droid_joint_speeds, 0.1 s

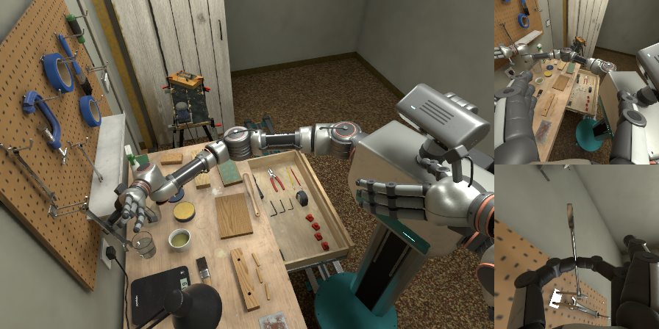R joints 79 48 -80 57 13 39 15, 835 -361 644, 69 70 18, -67 52 53, 0, tips 0 -10 129, 23 78 145, 0 6 131, -23 84 143. L joints 97 25 -29 94 -56 88 -95, 351 58 879, -15 -89 -43, -99 15 3, 126, tips 0 76 145, 23 -74 147, 0 -74 147, -23 -74 147. Torso joints 810. Base. Camera 786 222 1318, -38 -59 -71, -81 58 -4

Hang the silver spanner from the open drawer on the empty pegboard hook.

[0.07, -0.11, -0.10, -0.34, -0.14, 0.21, -0.18, 1.00, 0.000, 0.000, 0.000, 0.000, 0.000, 0.000, 0.000, 0.000, 0.000, 0.000, 0.000, 0.000, 0.00, 0.00, 0.00, 0.00, 0.00, 0.00, 0.00, 0.00, 0.000, 0.000, 0.000, 0.000, 0.000, 0.000, 0.000, 0.000, 0.000, 0.000, 0.000, 0.000, 0.000, 0.000, 0.000, 0.00]
